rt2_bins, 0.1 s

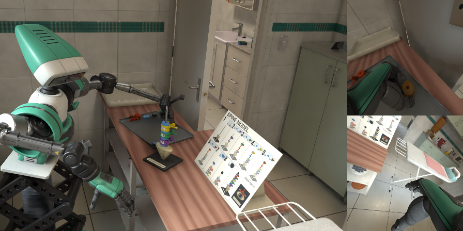R 370 -456 227, 0 0 -100, 100 0 0, 96, tips 15 -12 123, 21 106 124, 4 106 125, -13 107 122, -28 104 102. L 584 578 45, 35 10 -93, 28 -96 -1, 36, tips 15 -12 125, 15 -82 126, 7 -44 74, -10 -40 66, -21 -39 59. Base. Camera 495 -1348 958, 5 91 -41, 100 -2 7

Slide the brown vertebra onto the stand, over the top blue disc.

0 128 128 128 128 128 128 0 128 128 128 128 128 128 128 128 128 128 128 128 128 128 128 128 128 124 128 128 128 189 128 123 128 128 133 128 128 128 128 128 128 128 128 128 128 128 128 128
